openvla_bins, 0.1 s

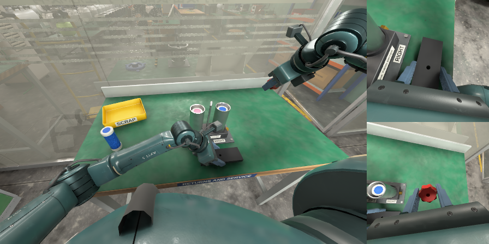R 307 -132 451, 4 14 99, 89 -46 3, 41. L 137 130 510, 67 46 58, 12 70 -70, 58. Base. Head -14 45. Camera 472, 0 -71 -70

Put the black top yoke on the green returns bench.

128 128 128 128 128 128 66 128 128 128 128 128 128 185 128 128 128 128 128
